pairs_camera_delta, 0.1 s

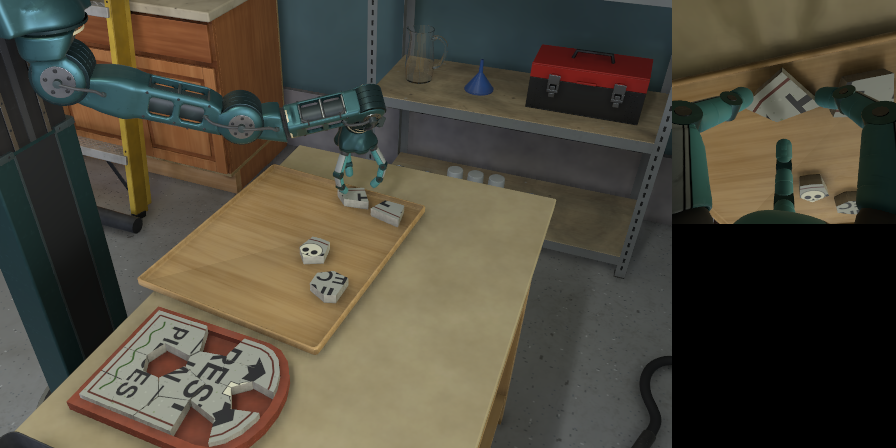R 47 -103 1558, 2 81 59, 34 55 -76, 67, tips 0 -42 152, 36 21 152, -36 21 152. Base. Camera 899, -2 -81 -59

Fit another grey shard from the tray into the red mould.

position x=+0 y=+1 z=+2 rotation rx=+0.2 ry=-0.4 rz=-0.2 grip=+1 thumb thumb_x=+0 thumb_y=+0 thumb_z=+0 index index_x=+0 index_y=+0 index_z=+1 middle middle_x=+0 middle_y=+0 middle_z=+0 | base forward=+0 left=+0 turn_left=+0.0
